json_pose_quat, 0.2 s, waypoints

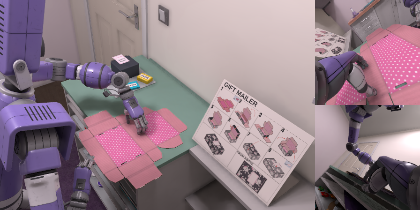R 238 -21 795, 59 70 -40, 26 31 92, 13, tips 15 29 124, 21 55 125, 4 59 125, -12 59 122. L 509 50 817, 1 0 -100, -8 100 0, 73, tips 15 -3 125, 21 -91 125, 4 -91 125, -12 -91 122. Base. Camera -14 -875 1817, 45 63 -64, 82 -57 1
{"right": {"position": [0.238, -0.021, 0.795], "rotation": [0.188, 0.290, 0.786, 0.513], "gripper": 0.013, "thumb": [0.015, 0.029, 0.124], "index": [0.021, 0.055, 0.125], "middle": [0.004, 0.059, 0.125], "ring": [-0.012, 0.059, 0.122]}, "left": {"position": [0.509, 0.050, 0.817], "rotation": [0.004, -0.039, 0.999, -0.002], "gripper": 0.073, "thumb": [0.015, -0.003, 0.125], "index": [0.021, -0.091, 0.125], "middle": [0.004, -0.091, 0.125], "ring": [-0.012, -0.091, 0.122]}, "base": [0.000, 0.000, 0.000]}

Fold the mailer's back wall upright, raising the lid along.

{"right": {"position": [0.254, 0.016, 0.752], "rotation": [0.208, 0.276, 0.748, 0.567], "gripper": 0.000, "thumb": [0.015, 0.036, 0.124], "index": [0.021, 0.051, 0.125], "middle": [0.004, 0.051, 0.125], "ring": [-0.012, 0.051, 0.122]}, "left": {"position": [0.509, 0.055, 0.805], "rotation": [0.001, -0.040, 0.999, -0.001], "gripper": 0.072}}
